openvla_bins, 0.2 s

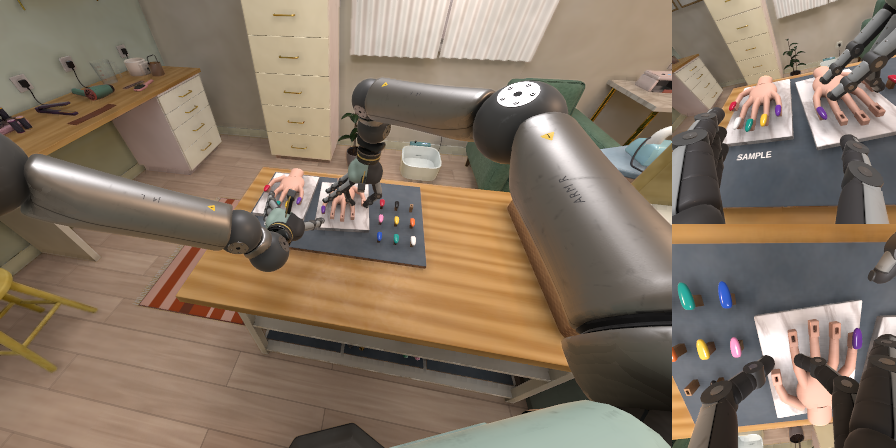R 70 -65 763, -8 69 72, -99 -15 4, 21, tips 0 -20 145, 23 99 132, 0 19 147, -23 98 133. L -113 -33 708, 6 -37 93, 94 35 7, 126, tips 0 76 145, 23 -74 147, 0 -74 147, -23 -74 147. Camera 1413, 0 -70 -71

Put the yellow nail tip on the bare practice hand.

166 132 124 129 133 129 43 128 128 128 128 128 128 128 128 128 128 129 127 128 128 128 128 128 128 255 128 128 128 128 128 128 128 128 128 128 128 128
